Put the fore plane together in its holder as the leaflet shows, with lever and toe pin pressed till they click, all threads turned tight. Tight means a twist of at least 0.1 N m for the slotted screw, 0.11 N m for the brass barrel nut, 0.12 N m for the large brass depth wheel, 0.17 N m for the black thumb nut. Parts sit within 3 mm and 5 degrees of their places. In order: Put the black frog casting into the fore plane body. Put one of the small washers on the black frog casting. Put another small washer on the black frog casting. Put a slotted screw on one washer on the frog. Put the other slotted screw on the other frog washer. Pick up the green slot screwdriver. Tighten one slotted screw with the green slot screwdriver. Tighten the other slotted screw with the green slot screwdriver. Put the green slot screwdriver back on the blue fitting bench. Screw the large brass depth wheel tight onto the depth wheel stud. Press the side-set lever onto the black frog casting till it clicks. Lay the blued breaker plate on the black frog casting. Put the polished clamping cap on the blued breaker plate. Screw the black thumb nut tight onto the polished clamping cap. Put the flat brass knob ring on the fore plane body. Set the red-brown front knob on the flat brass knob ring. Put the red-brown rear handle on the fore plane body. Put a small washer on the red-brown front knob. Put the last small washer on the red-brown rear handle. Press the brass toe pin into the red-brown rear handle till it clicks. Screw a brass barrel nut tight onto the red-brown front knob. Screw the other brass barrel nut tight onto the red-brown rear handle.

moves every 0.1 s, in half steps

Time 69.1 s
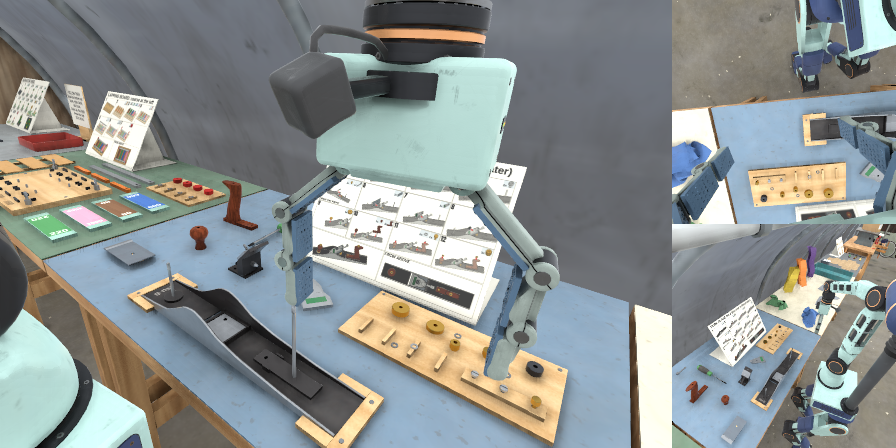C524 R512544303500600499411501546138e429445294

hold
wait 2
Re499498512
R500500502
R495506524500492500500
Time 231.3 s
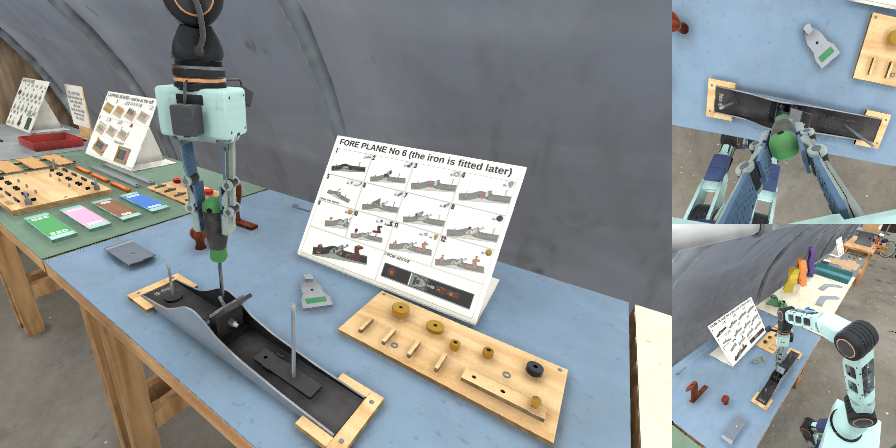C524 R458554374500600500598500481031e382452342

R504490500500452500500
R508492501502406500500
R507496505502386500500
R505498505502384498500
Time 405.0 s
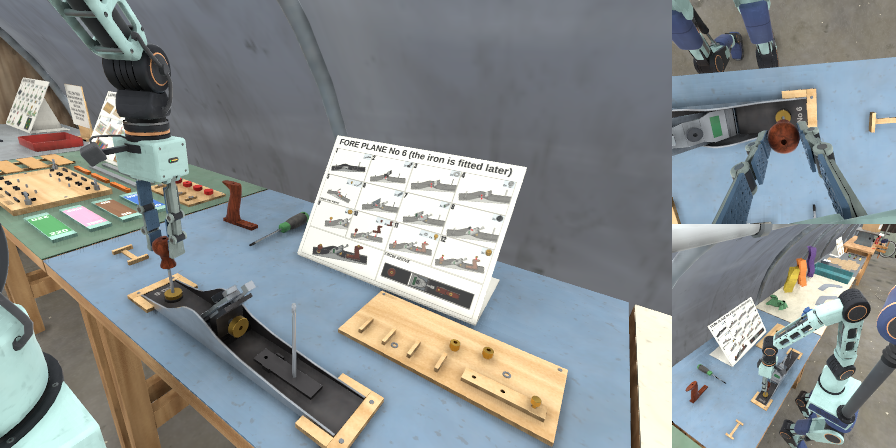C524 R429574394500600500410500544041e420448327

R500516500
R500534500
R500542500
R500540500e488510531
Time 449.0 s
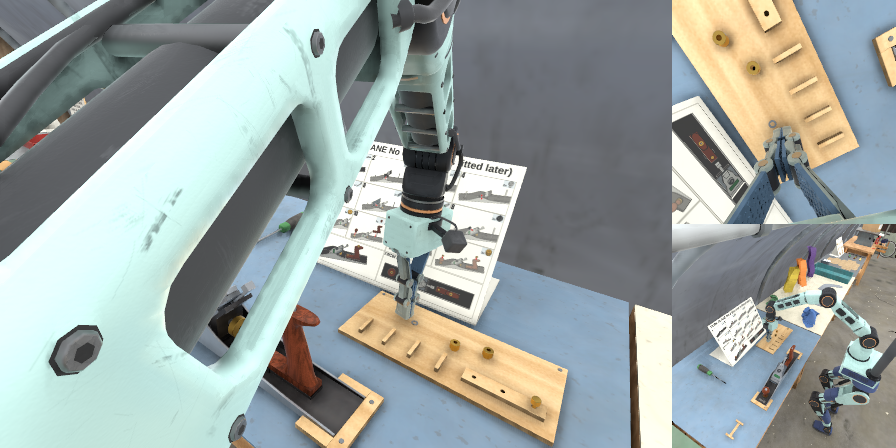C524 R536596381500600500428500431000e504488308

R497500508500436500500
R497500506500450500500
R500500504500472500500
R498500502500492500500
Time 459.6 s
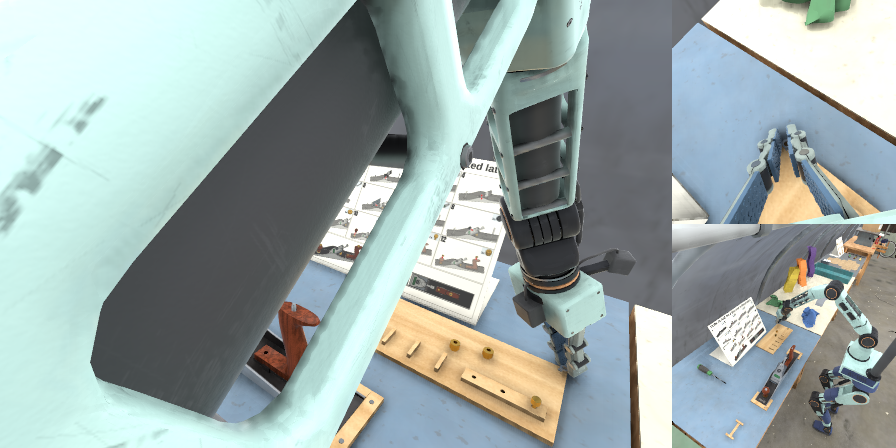C524 R594597355548587512525500403011e513481298

R500476500
R502478500
R502488500
R500496500
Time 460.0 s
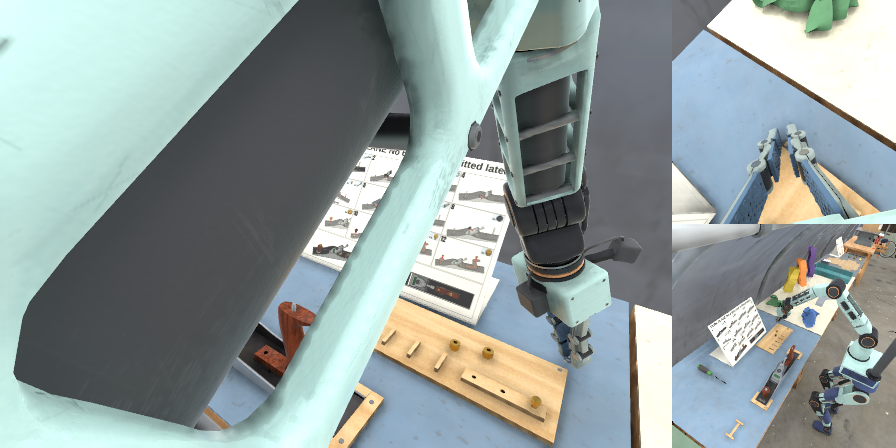C524 R594594355548587512525500403011e513478296

hold
hold
R475490511507524511500
R447482520513550524500
R430476526515564528500
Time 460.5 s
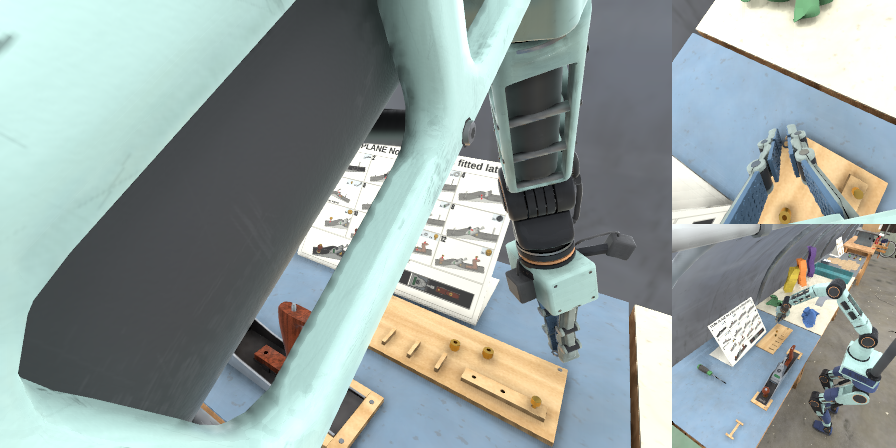C524 R589592357543590508507506400011e512478296

R426478525513570528500
R420482527509574525500
R415486524505574525500
R411490522501576522500
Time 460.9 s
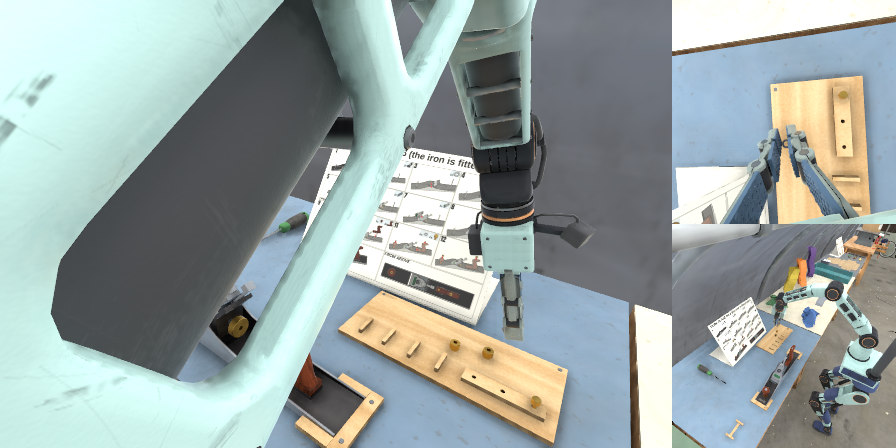C524 R571587362526597497451510413011e508480300

R414496516500576520500
R420502511496576518500
R435504504492576515500e488536533
R448508500488576513500
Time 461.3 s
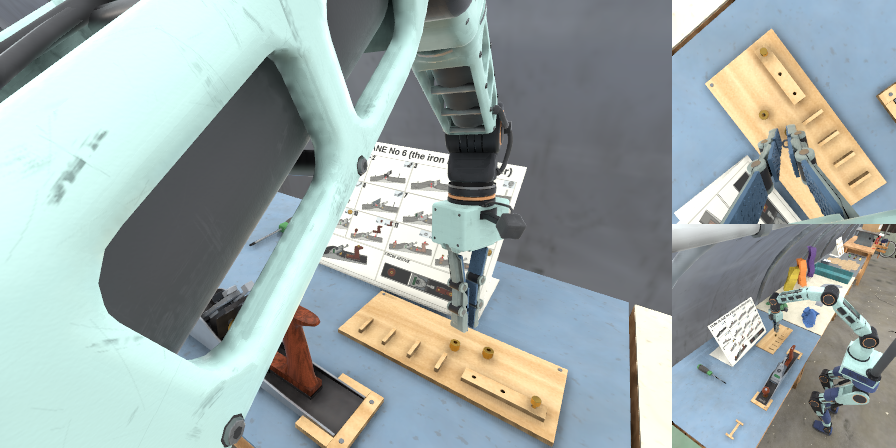C524 R553587364508598484411500455011e504486307

R458510497484574512500
R463510493481576510500
R463510492477576505500
R461510493473572503500
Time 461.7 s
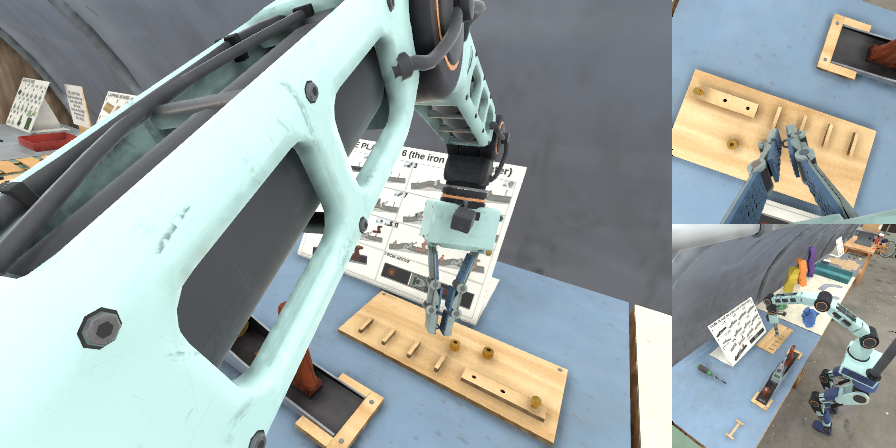C524 R545589363491596473400492505011e506496312

R463510493471570503500
R468510494472562501500
R474506495476548499500
R484504496486528500500
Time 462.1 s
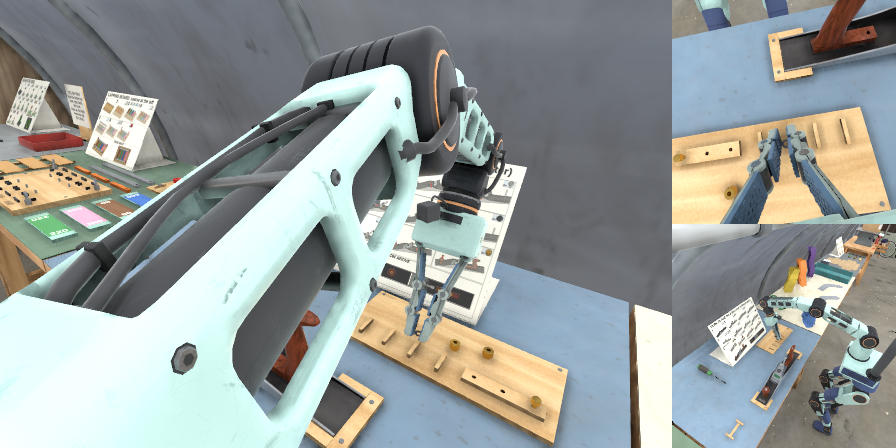C524 R537591362474589462417500556011e509509316

hold
hold
hold
R500514500
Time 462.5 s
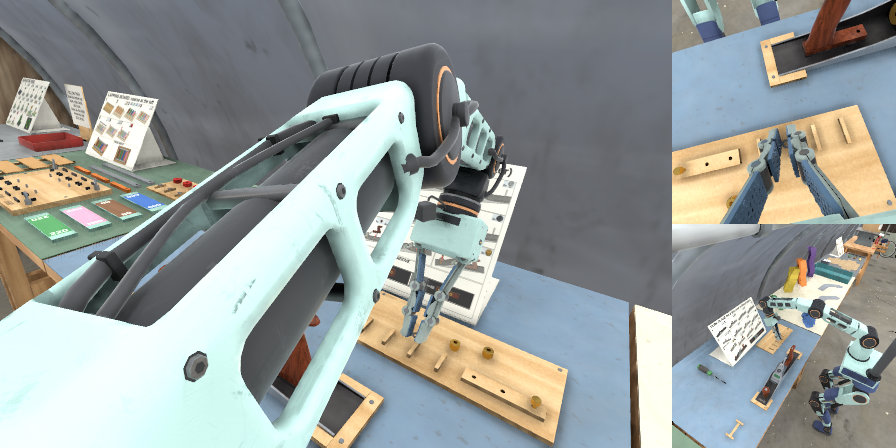C524 R536591362472588462420500560011e510510316

R502526500
R502524500
R500514500
R500510500
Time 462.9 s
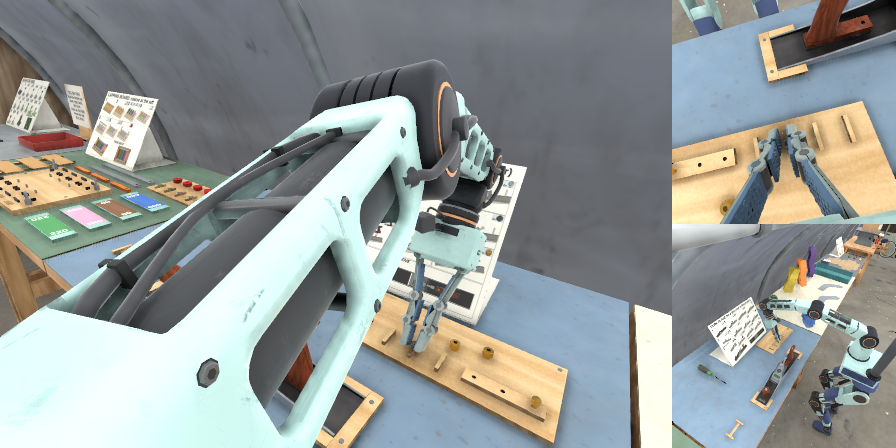C524 R537595362472588461420500559011e510512317

R500508500
R500504500
hold
hold
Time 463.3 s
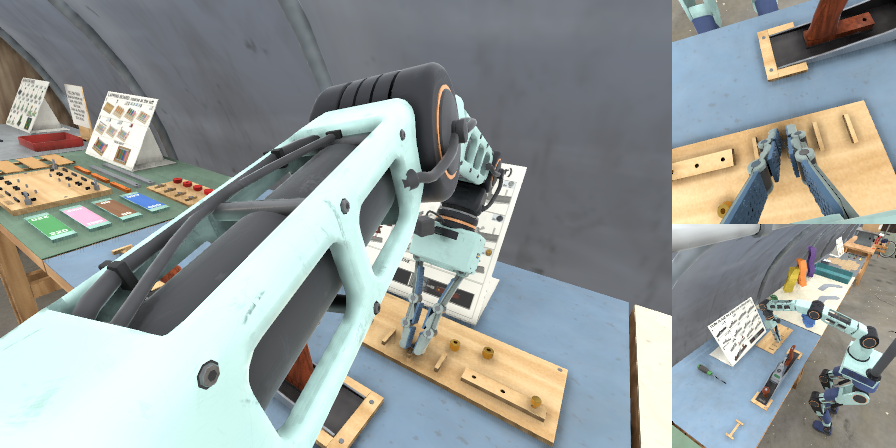C524 R536597362472588462420500559011e510513317

R500500500500500500507
hold
hold
hold
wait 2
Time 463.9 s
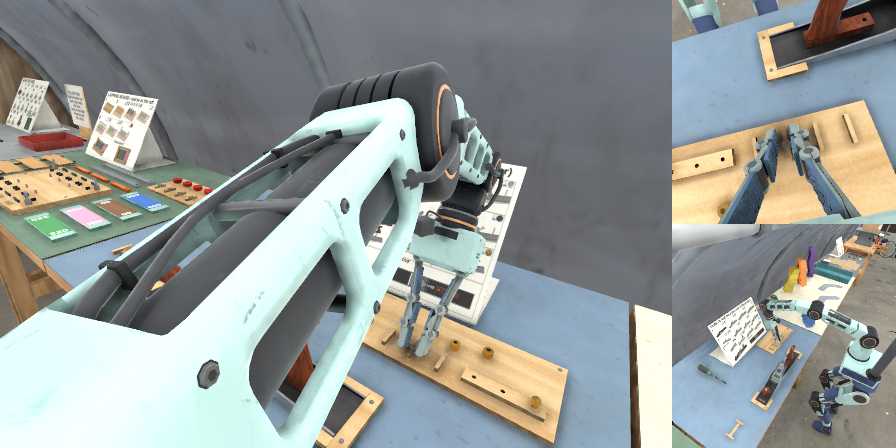C524 R536597362472588462420500559018e510513317

R500502502515500490500
R502504502529502479500
R500498500533502474500
R502502500536500472500
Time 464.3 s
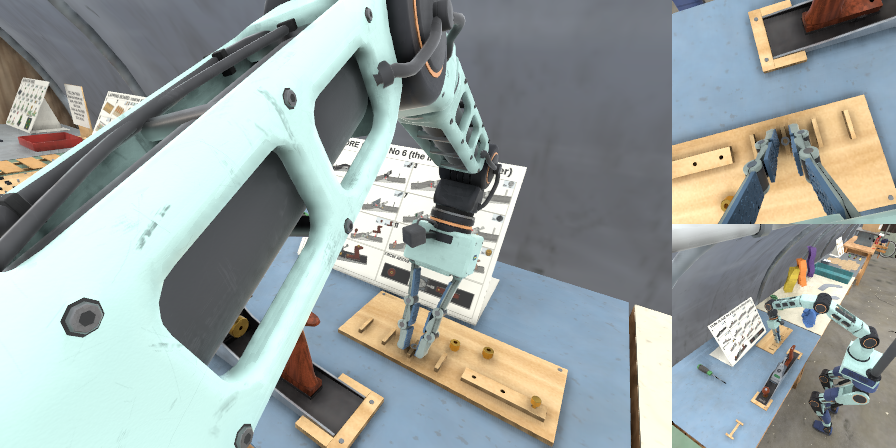C524 R537597362480595475420500560018e502494312

R502502500540500467500
R502500500534500472500
R500498500516500488500
hold
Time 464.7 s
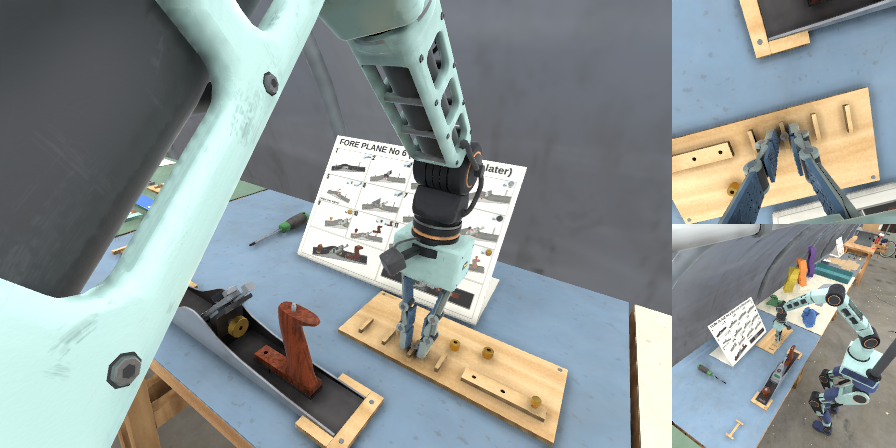C524 R537598362500600500420500560018e494478304

hold
hold
R500500498500500500491
hold
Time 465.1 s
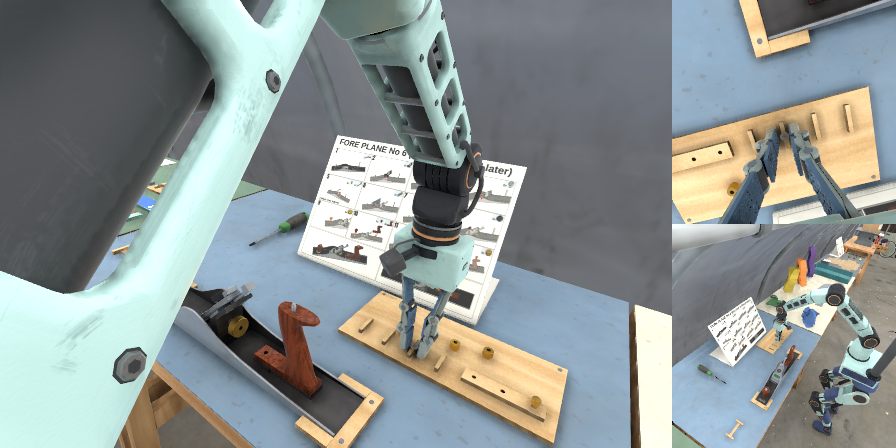C524 R537598362500600500420500560018e494477304

R500500500
hold
R498488500
R496466500500500500497
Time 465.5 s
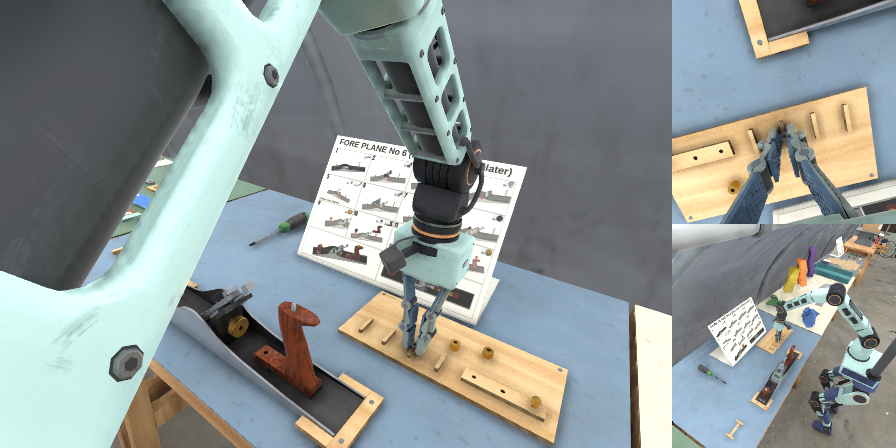C524 R537596362500600500420500560011e493477304

R490440497e478474481
R483422494500498500500e471464472
R464416494498496500500e468456464
R447426492498496500500
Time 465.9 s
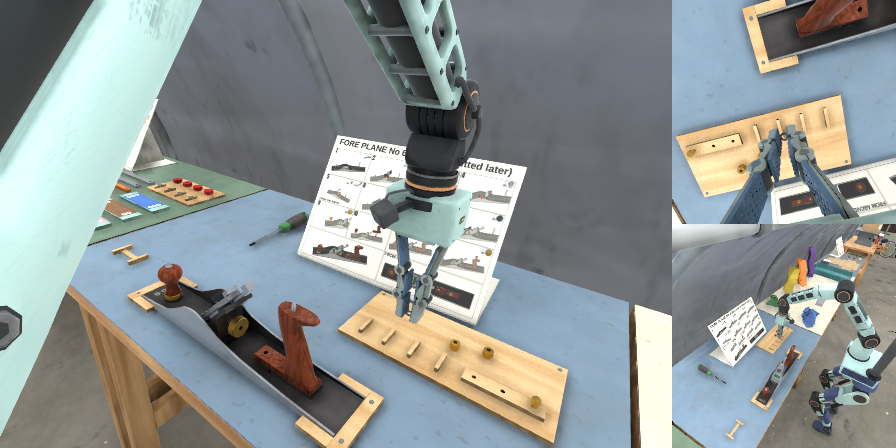C524 R531579361500600500419500558011e488469297

R429438491
R419448490498496500500
R414454492
R412456492500496502500
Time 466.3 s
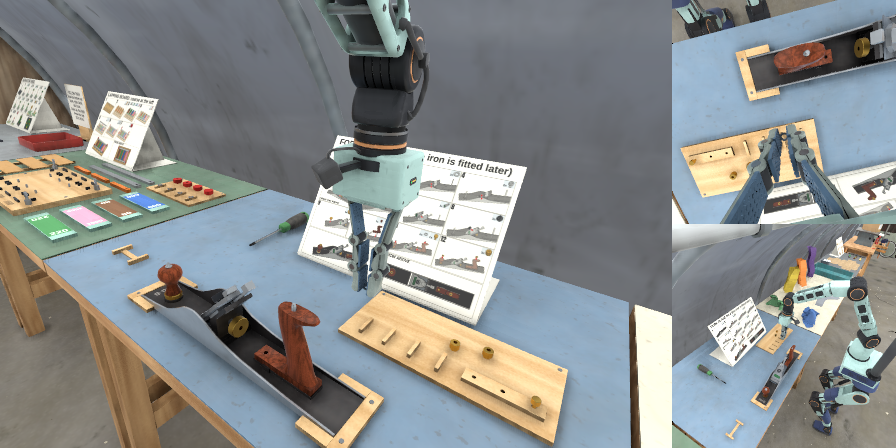C524 R513567359501600500417500556011e479460288

R411464483500492502500
R413478473498486500500
R423494471498484500500
R445508473498486502500
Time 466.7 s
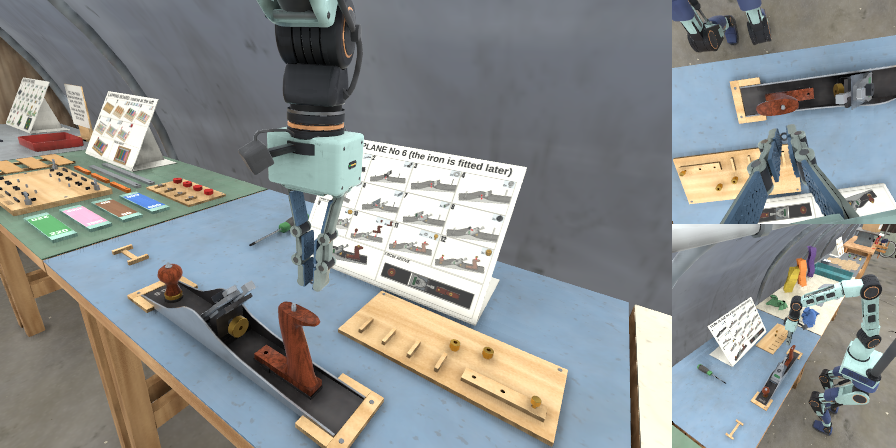C524 R497563354501600500413501549011e473454278

R468510480500490502500
R487506490
hold
hold
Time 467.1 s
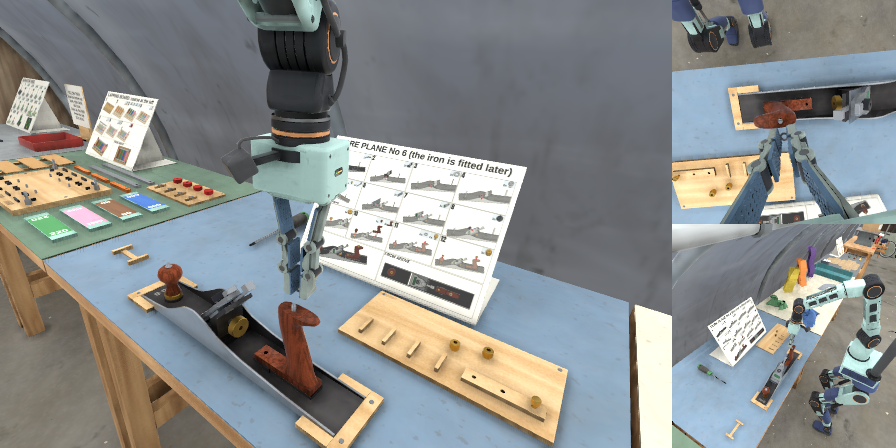C524 R492564351500600500411500545011e472453276

hold
R494506485
R487512472
R490512479
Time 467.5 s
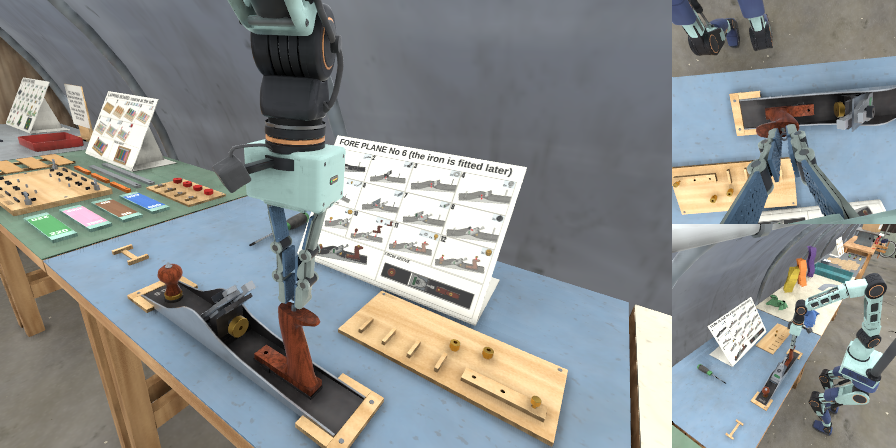C524 R491566348500600500411500545011e472452274

R497512494498500500500
R500514500
R500512500
hold
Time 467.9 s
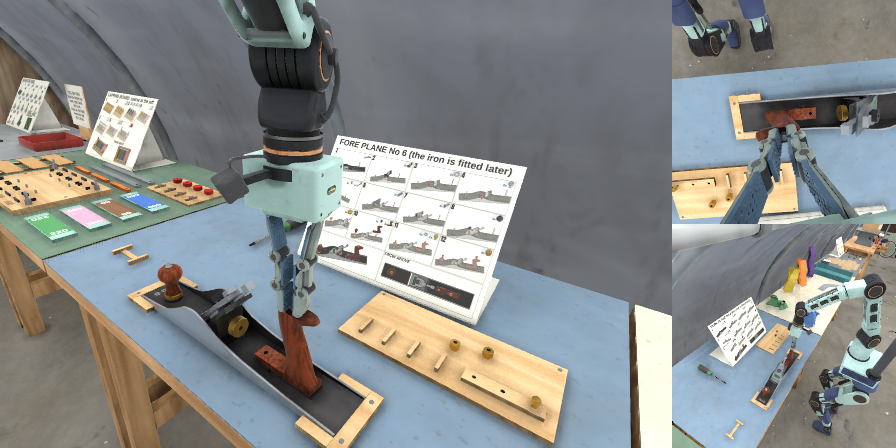C524 R491569347500600499411501545011e472453275

hold
R500500500
hold
R500500500500500500508
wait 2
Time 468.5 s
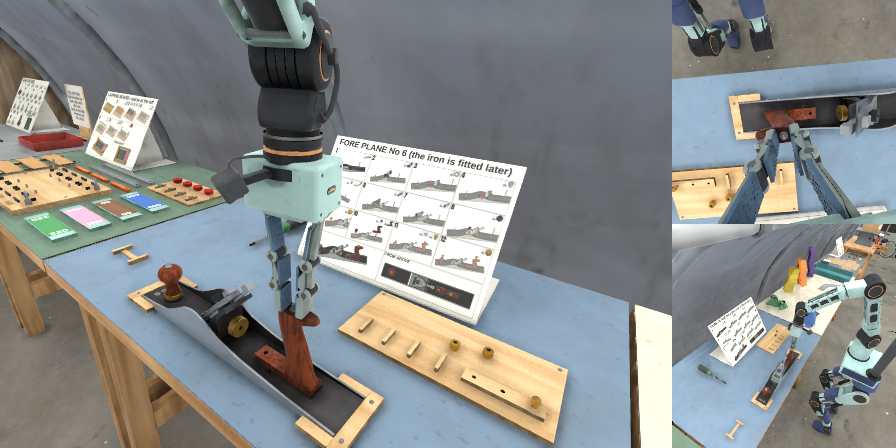C524 R491569348500600499411501545019e472453275

hold
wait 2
R502480500
R508462499
R539460497
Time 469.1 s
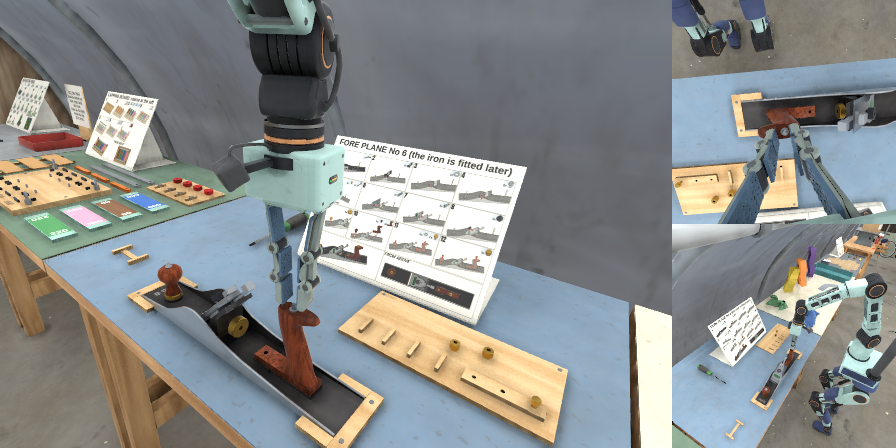C524 R491566348500600499411501545019e472452273

R571468492
R596474491
R604478488
R606488491
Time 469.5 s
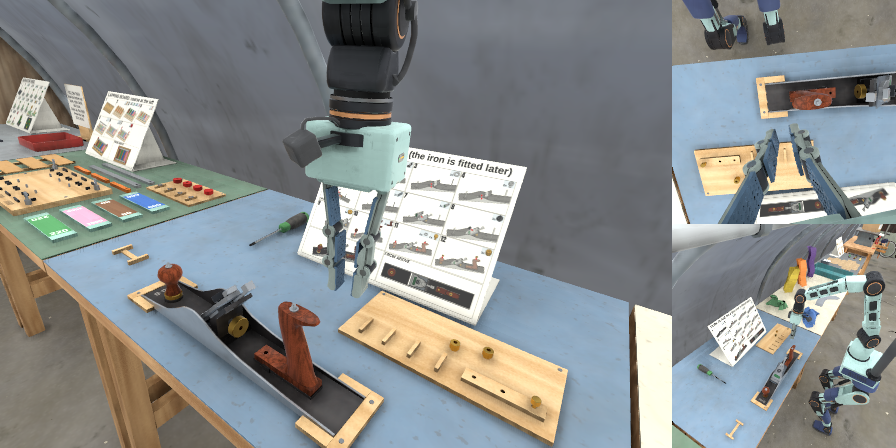C524 R510558345500600499411500545019e478452273

R610500491502500500500e527514523
R606518491
R604534490
R598548492
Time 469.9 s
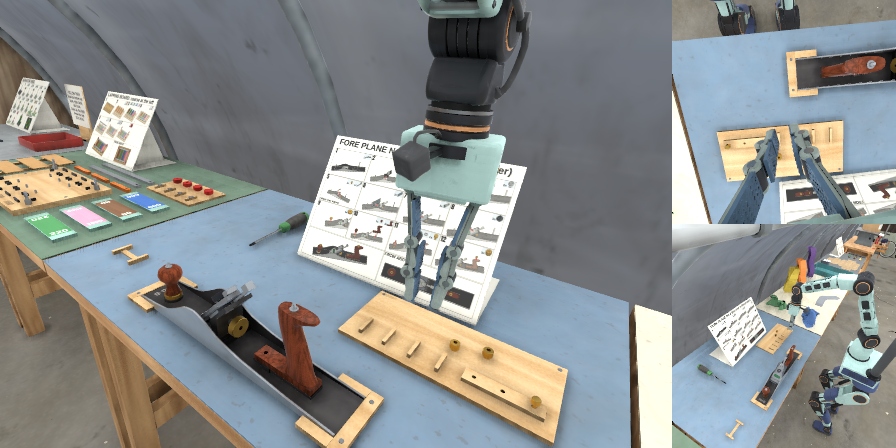C524 R534561343499600500411499545019e485456280

R593558493
R592562493
R594560491
R596554487
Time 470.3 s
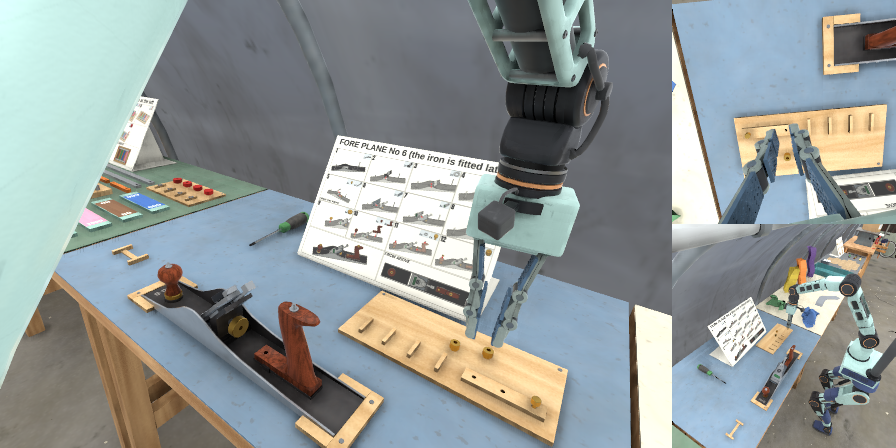C524 R555575342499600499411499545019e497465289

R594548487
R580538489
R558524491
R531510496
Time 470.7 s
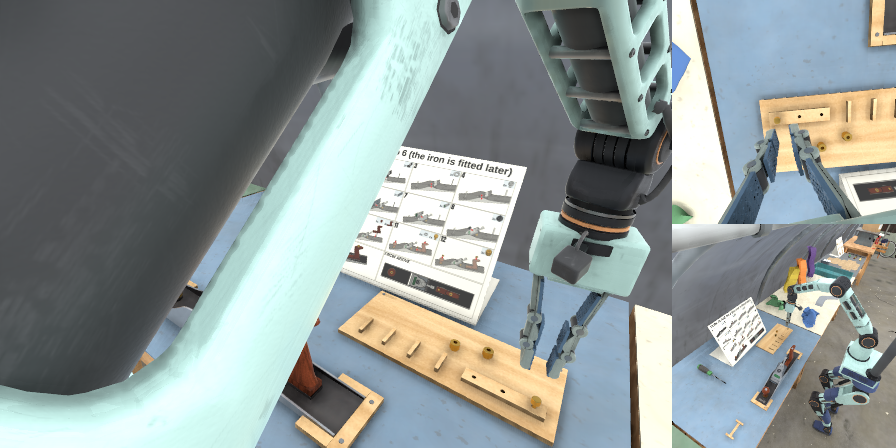C524 R571583339499600499411499545019e509474293

hold
R500500500
R500500500500500498500
R500500500
